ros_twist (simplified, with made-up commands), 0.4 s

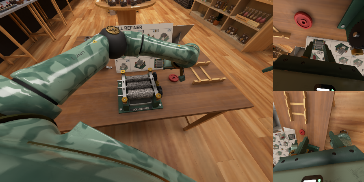R 512 -308 1101, 30 17 -94, -61 -72 -33, 71. L 642 26 935, 54 26 -80, -41 91 2, 35. Base. Camera 150 29 1318, 53 23 -82, 40 -92 0

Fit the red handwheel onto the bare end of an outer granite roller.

right_twist: {linear: {x: 0.021, y: -0.152, z: 0.091}, angular: {x: -0.33, y: -0.07, z: -0.06}}
right_gripper: {position: 0.071}
left_twist: {linear: {x: 0.047, y: -0.138, z: -0.075}, angular: {x: 0.06, y: -0.26, z: -0.81}}
left_gripper: {position: 0.035}
cmd_vel: {linear: {x: 0.000, y: 0.000}, angular: {z: 0.000}}
